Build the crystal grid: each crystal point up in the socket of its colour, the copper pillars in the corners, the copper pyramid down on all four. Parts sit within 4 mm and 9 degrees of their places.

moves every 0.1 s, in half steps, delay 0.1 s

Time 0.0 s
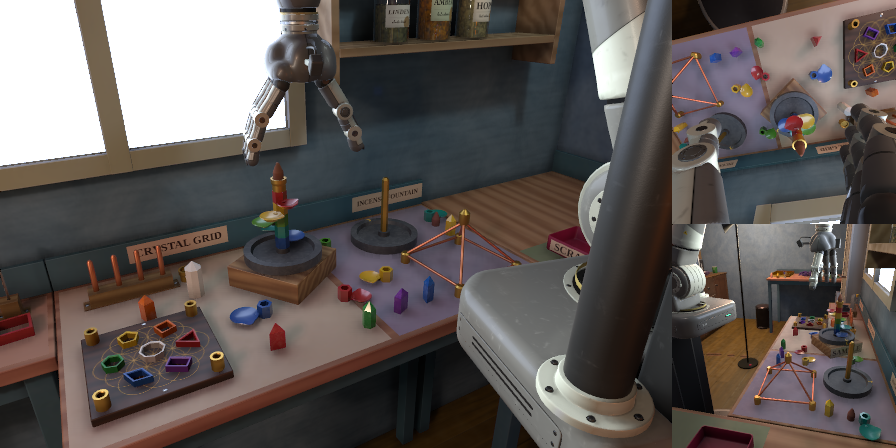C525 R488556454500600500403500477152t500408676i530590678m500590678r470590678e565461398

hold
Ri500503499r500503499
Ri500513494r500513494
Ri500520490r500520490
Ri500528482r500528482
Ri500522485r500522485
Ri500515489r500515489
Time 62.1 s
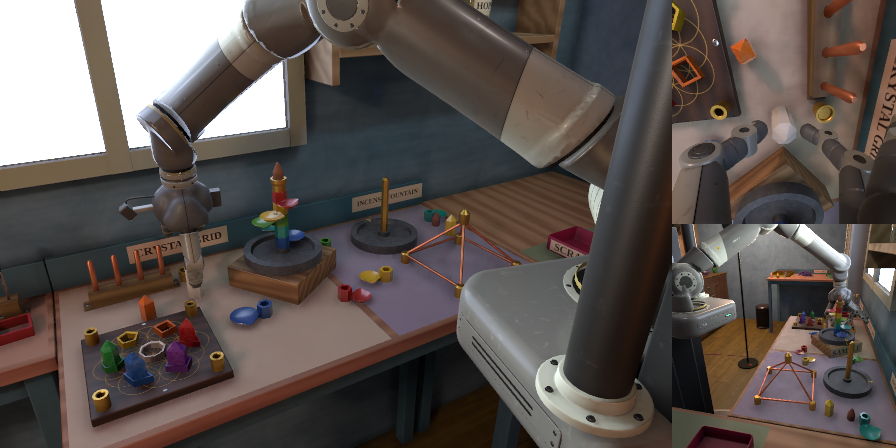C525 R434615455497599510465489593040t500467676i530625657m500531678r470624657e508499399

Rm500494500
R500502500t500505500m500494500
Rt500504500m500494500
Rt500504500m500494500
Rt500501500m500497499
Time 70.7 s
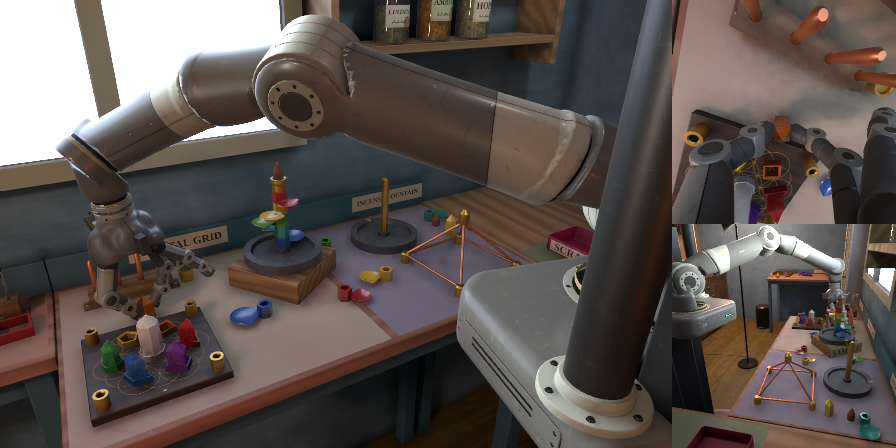C525 R417621436507599508564489576015t500477675i530610669m500516677r470616664e494520386

R501476498r500492505
R505466494500502500500i500503498r500492505
R516468482r500493504
R529476469498502499500i500504497r500494504
R536476457500504500500r500494504
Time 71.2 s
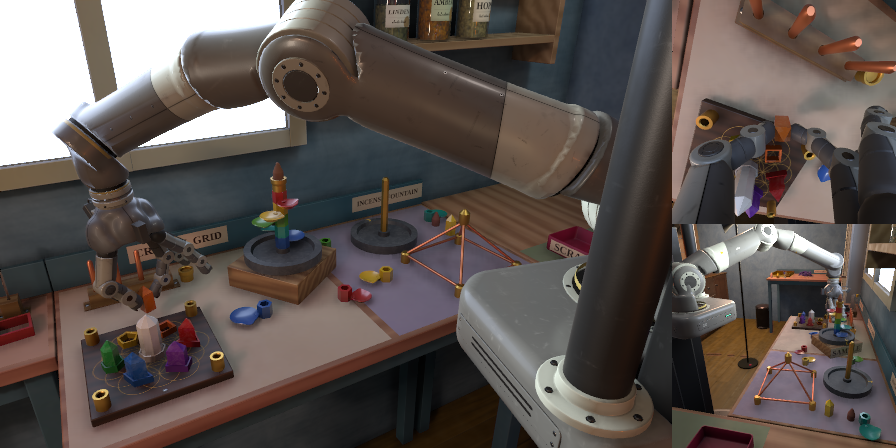C525 R419614433507599508565489576015t500478675i530605672m500516677r470604671e496515384

R541474451500504500500r500494503
R538478456500504500500r500493504
R530488468
R518504481500502497500
R509514489
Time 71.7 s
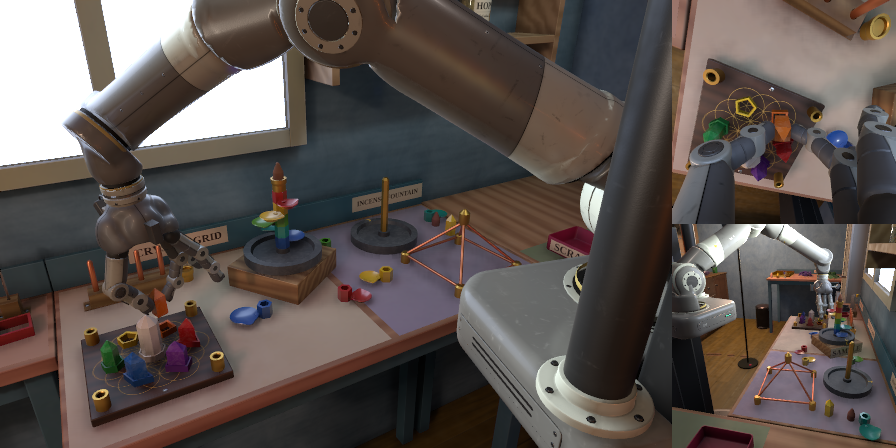C525 R428610422507599508567490574015t500478675i530602674m500516677r470596676e502500374

R503512497
hold
hold
hold
R502510501496500502500
R502518501492500504500
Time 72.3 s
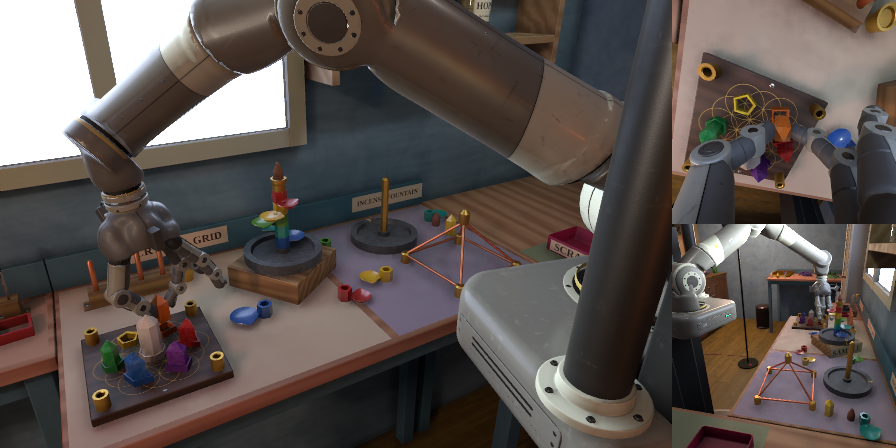C525 R429612422508599508567489573015t500478675i530602674m500516677r470595676e502501373

R503520503
R502520501497500500500
R501518498
R500514500
hold
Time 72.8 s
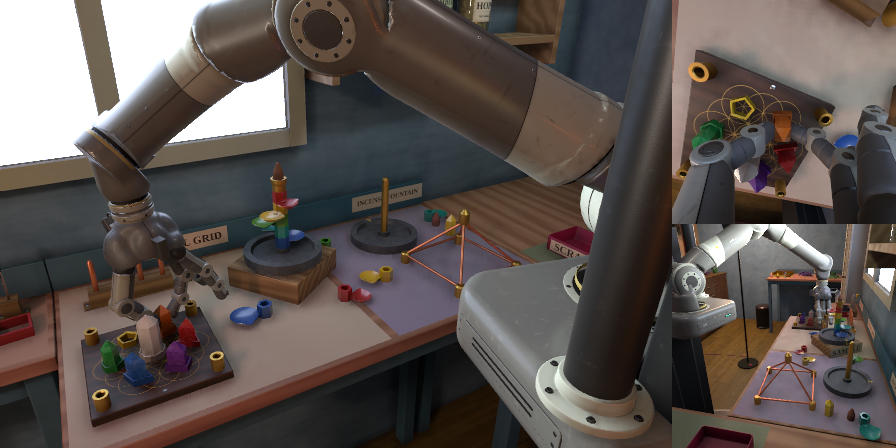C525 R429617422507600504567493574015t500478675i530602674m500516677r470595676e501503376

hold
hold
Rt500504499i500505497m500493498r500499500
Rt500501499i500502499m500497499r500499500
Rt500499500i500501500m500501500r500501500
Rt500498500m500502500r500501500
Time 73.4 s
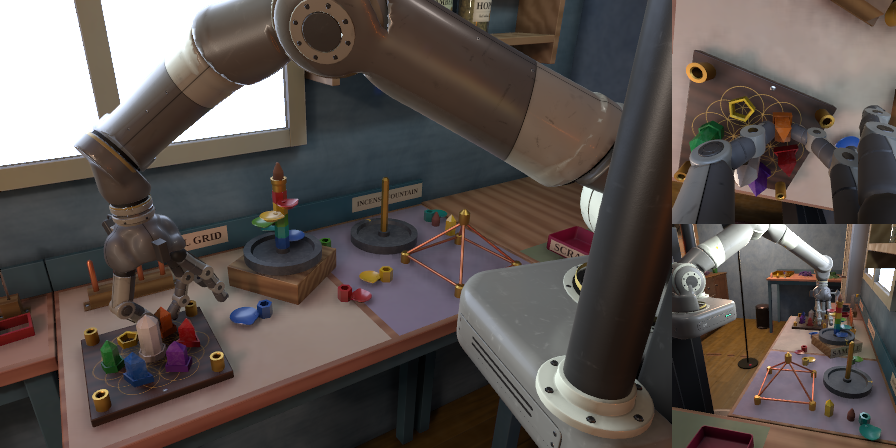C525 R429618422506600504567493574015t500478675i530603673m500516677r470594676e501503376

Rt500497500m500503500
Rt500496500i500499501m500503500
R500498500i500503498m500505500r500505497
R500494500t500497500i500512492m500506500r500516491
R503480500i500514490m500506501r500518489
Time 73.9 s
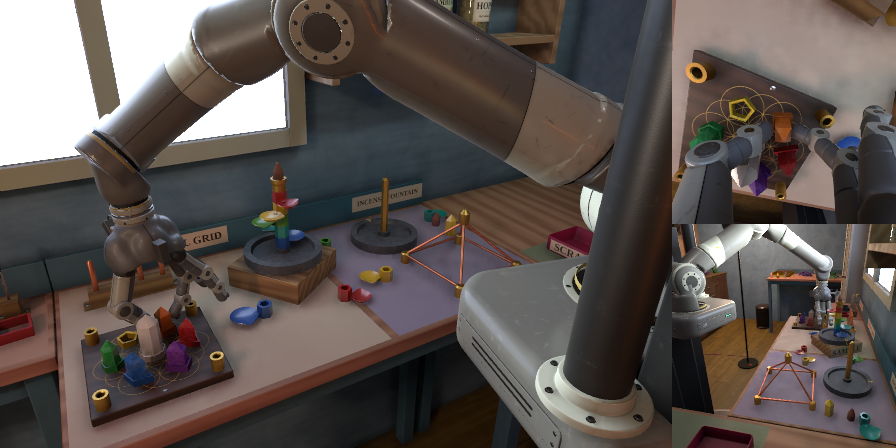C525 R429618422507600504567493574023t500474675i530603673m500520677r470596676e501503376

R507462501502500501500i500512492r500519488
R525442498506502505500t500499501i500512490r500515489
R549432495508502509500r500511492e555422460
R572428493511502512500i500509492r500506495e573408457
R585434493512502510500i500506495r500503497e585408462
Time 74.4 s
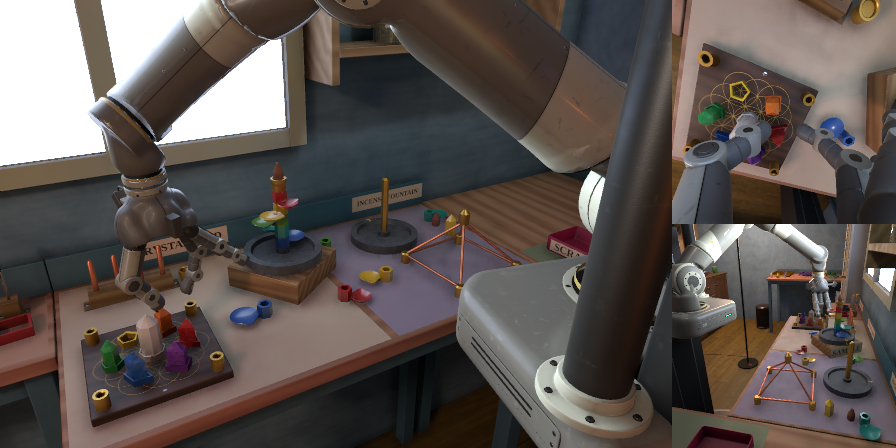C525 R436604421501600508568493573031t500472676i530619661m500526678r470623659e508492371

R590440495511502509500i500504497
R593446498511502509500
R596454511511502509500r500504496
R599462526510502506500
R596472542509502505500r500505496
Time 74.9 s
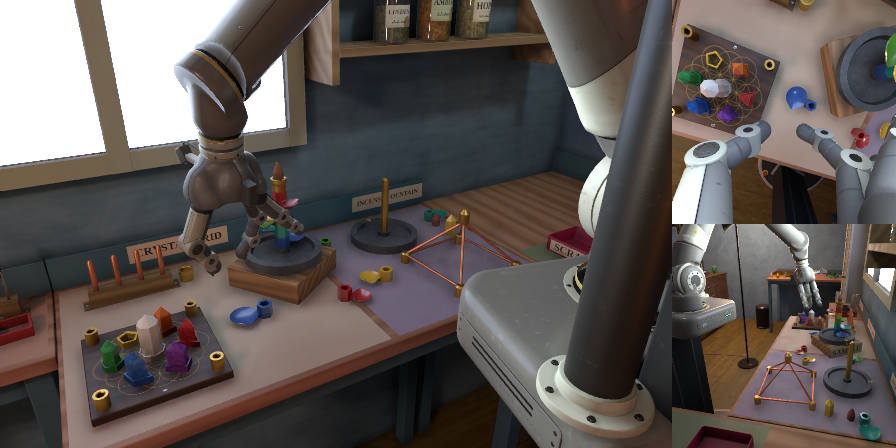C525 R461589422491598519570493571031t500472676i530625657m500526678r470621660e534469364

R592482552507502504500r500505496
R589490559507504504500r500503497
R583494566507504504500
R581500571
R577504576503502503500
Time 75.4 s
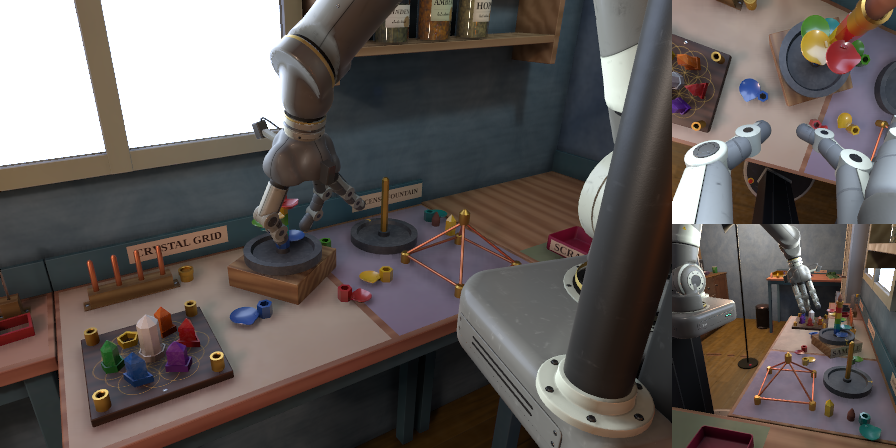C525 R486586437486596525572492569031t500472676i530625657m500526678r470623659e554459369

R573506581502504501500
R572508579501504498500
R569512579501504498500r500504496
R568514581500504497500
R570514581498504496500
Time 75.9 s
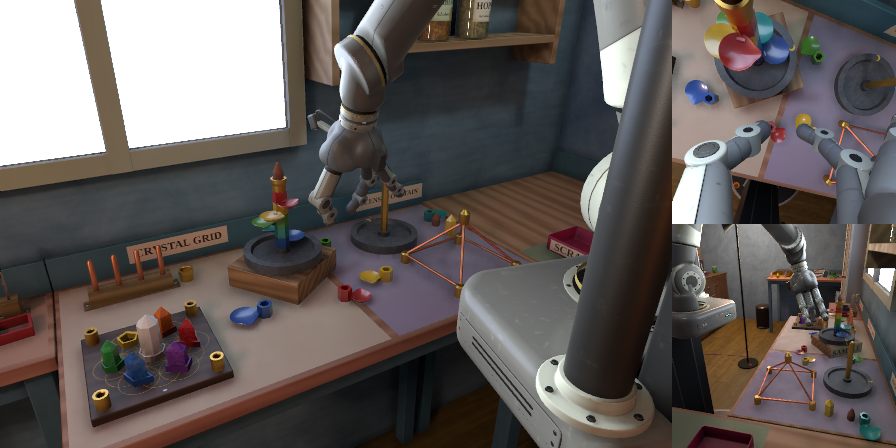C525 R506588459487596526574492567031t500472676i530625657m500526678r470622659e558459377

R569514579497502495500
R572514579497502495500
R572514579495504493500
R573516578494504492500
R573518575492502491500e471528559
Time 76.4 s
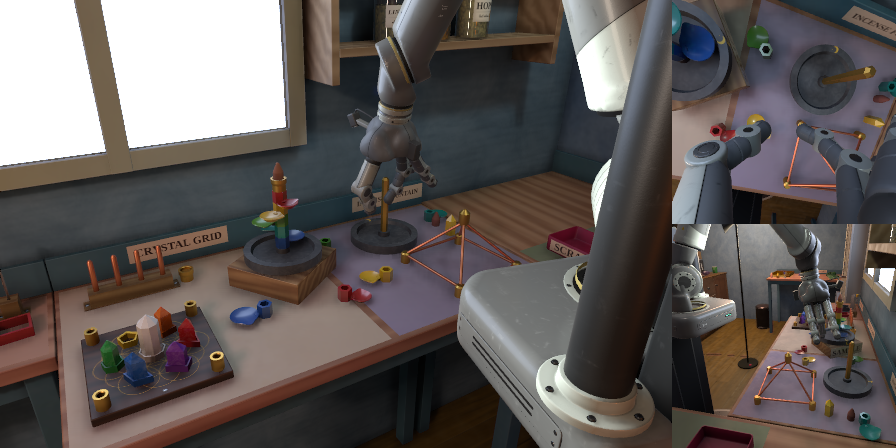C525 R526592480493597522576491565031t500472676i530625657m500526678r470622659e553462389

R575518572492502491500e473532563
R577520570491502489500
R580522570491502489500
R581526569489502488500
R582528564489502488500
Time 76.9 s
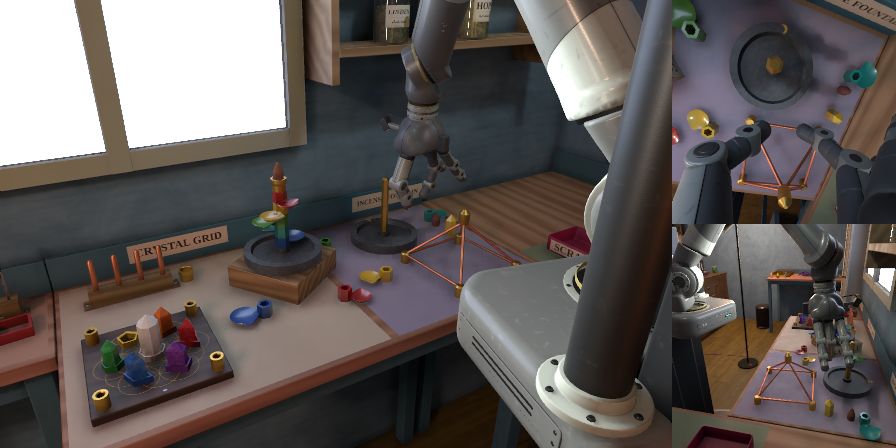C525 R545597498501599514576490565031t500472676i530625657m500526678r470622659e547471408

R581530559488504487500
R577536555488504487500
R568540550489502488500
R548538536491500492500
R526532519494500495500
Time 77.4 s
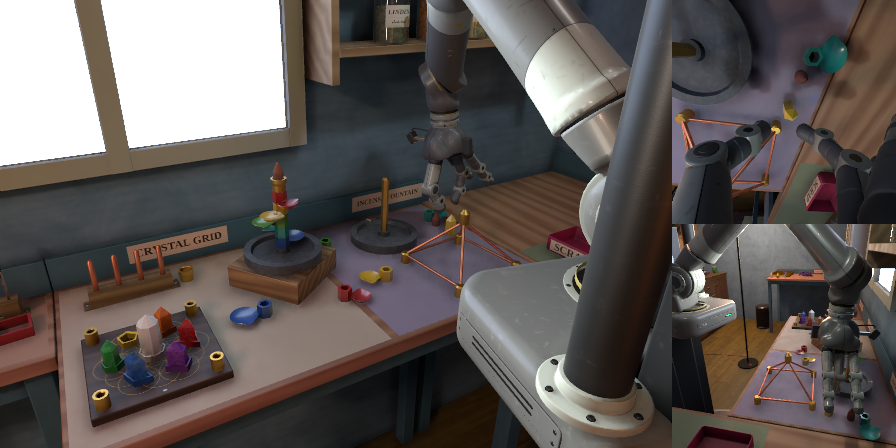C525 R568608514513599500576490564031t500472676i530625657m500526678r470622659e546486429

R510520506
hold
hold
hold
R499516502501500498500t500499500m500502500
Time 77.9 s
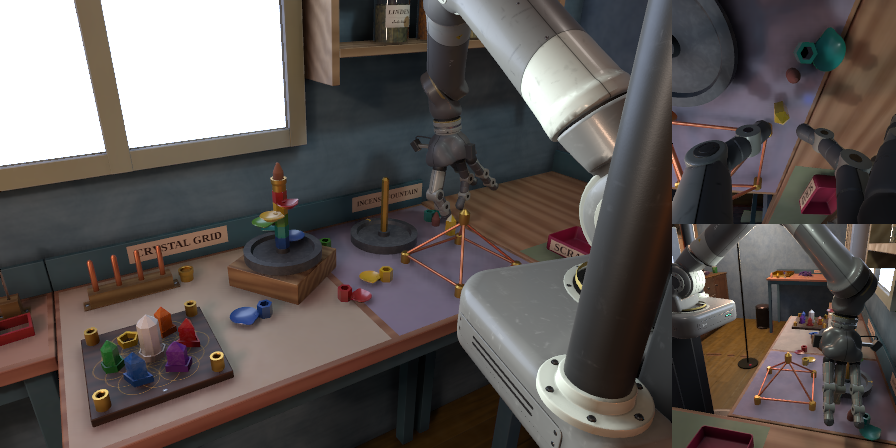C525 R571611516515599498576490564031t500472676i530625657m500526678r470622659e546491434

R499532504
R499540502
R500536500
R501522498
R500508500
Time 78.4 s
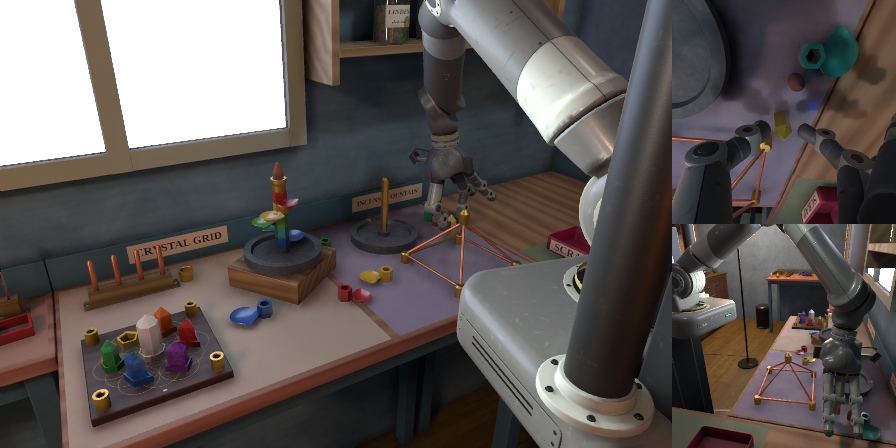C525 R570619516515599498576489564034t500471676i530625657m500528678r470622659e545495437

hold
hold
R500502500t500505500m500496500r500503498
Rt500506500m500495500
Rm500495500
Rt500506500m500495500
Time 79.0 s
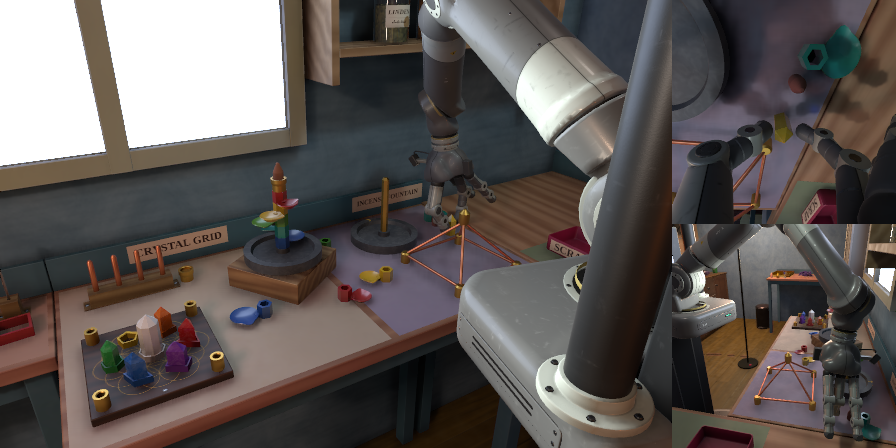C525 R570620516515599499576489564026t500475676i530625657m500524678r470624658e545495437

Rt500506500m500495500
Rt500506500m500495500
Rt500502499m500498499
Rt500504498i500498501m500493497r500497502
Rt500506497i500494505m500488495r500493506
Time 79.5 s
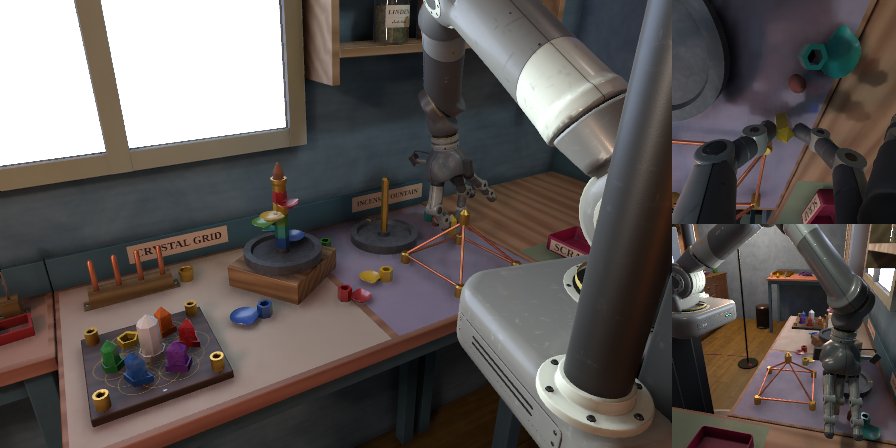C525 R570620516515599499576489564020t500479677i530625657m500522679r470625657e545495437

Rt500508497i500492506m500487496r500493506
R500496500i500492506m500488496r500492506
R500488500502500501500i500492506r500492506
R498468499503500503500i500492505r500492506
R494448492505500504500i500492505r500492505
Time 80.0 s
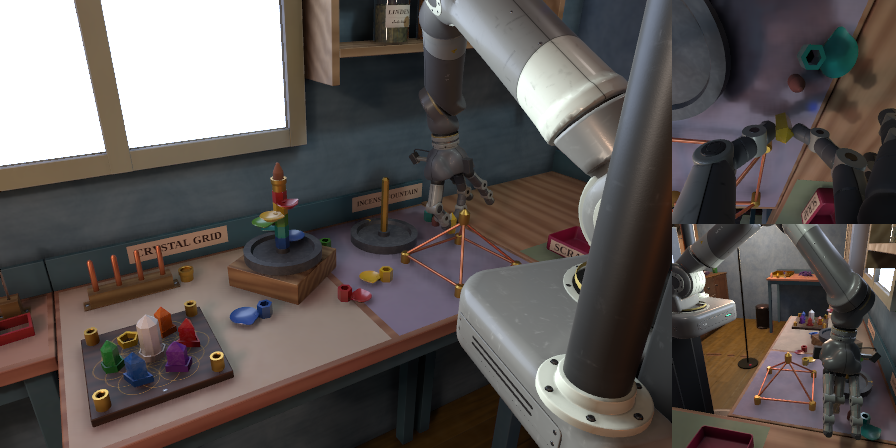C525 R570619516515599499576489564018t500479676i530615664m500520678r470615665e545495437

R476430479508500506500i500492505r500492505
R455420467509500508500i500492505r500492505
R441424455511500509500i500492505r500492505
R432436447511498509500i500492504r500492504
R427448441508498509500i500491504r500493503
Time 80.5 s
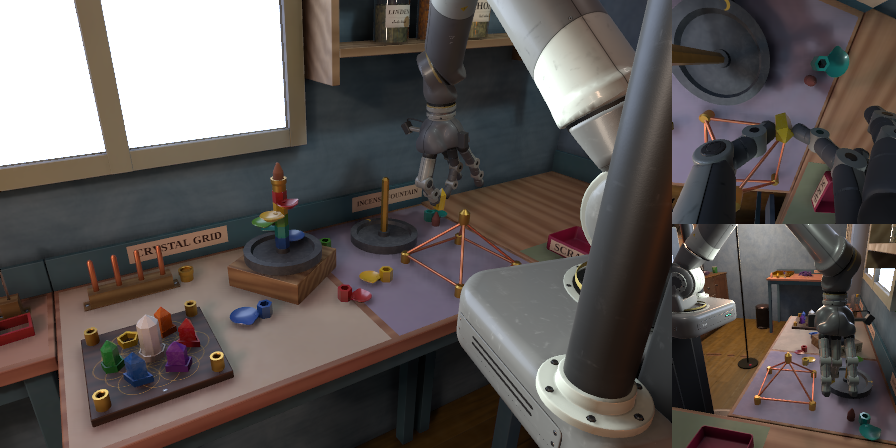C525 R559599508508599508576489563018t500479676i530602673m500520678r470602673e547479422

R425456437508498509500
R425466431508498506500r500496502
R423472427508498506500
R424476425506498508500
R427480422505498507500e517474430
